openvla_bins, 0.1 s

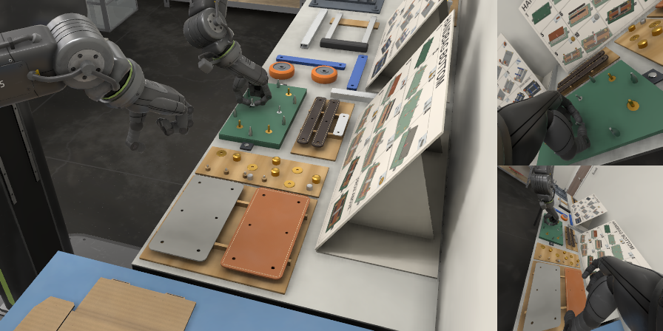R -124 -36 802, 2 79 61, 81 -37 46, 39, tips 12 4 96, 13 75 97, 5 37 62, -8 34 55, -18 33 50. L 9 -133 1233, 2 79 61, -100 -3 7, 0, tips 14 -30 91, 15 -48 92, 6 -37 56, -8 -35 51, -18 -34 46. Base. Camera 663, -2 -79 -61

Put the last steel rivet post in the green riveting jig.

128 128 128 128 128 128 123 128 128 128 128 128 128 128 128 128 128 128 128 128 128 128 127 129 129 128 128 128 1 128 128 128 128 128 128 128 128 128 128 128 128 128 128 128 128 128 128
